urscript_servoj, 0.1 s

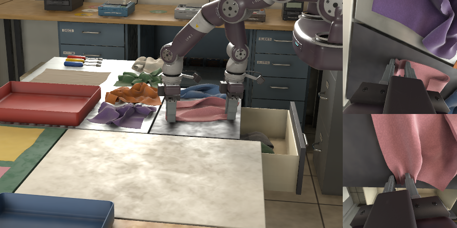R joints -26 71 2 119 10 -14 2, 337 -67 818, 6 -2 -100, 23 -97 3, 30. L joints -23 77 28 31 2 43 35, 537 -16 815, 1 -2 -100, 23 -97 3, 29. Torso joints 822. Base. Camera 334 1696 1456, 11 -93 -34, -99 -12 2
servoj([-0.4486, 1.2339, 0.0284, 2.0774, 0.1806, -0.2460, 0.0429]) # right
rq_move(174) # right
servoj([-0.3963, 1.3415, 0.4865, 0.5381, 0.0264, 0.7538, 0.6105]) # left
rq_move(175) # left
set_torso([0.822])
set_base([0.000, 0.000, 0.0000])

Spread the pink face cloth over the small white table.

servoj([-0.4482, 1.2465, 0.0335, 2.0596, 0.1065, -0.2433, 0.1152]) # right
rq_move(201) # right
servoj([-0.3897, 1.3332, 0.5007, 0.5489, 0.0178, 0.7447, 0.6100]) # left
rq_move(197) # left
set_torso([0.821])
set_base([0.000, 0.000, 0.0003])
